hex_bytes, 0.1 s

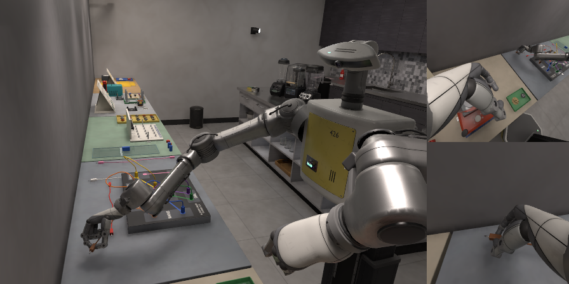R -373 696 908, -11 83 -54, -98 -1 18, 0, tips 18 38 122, 19 61 123, 7 47 73, -11 44 65. L 163 356 479, 23 73 65, 95 -31 2, 14, tips 16 -29 122, 18 -72 124, 7 -47 80, -11 -43 71. Base. Camera 759, 1 32 95, 100 -4 0

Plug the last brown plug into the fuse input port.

7E17F46967E26BD7F6FFF80D8267DA80D7E67DA8008007F38008027EA800800800800800800DD1800800800800800800800800800800800800800800800
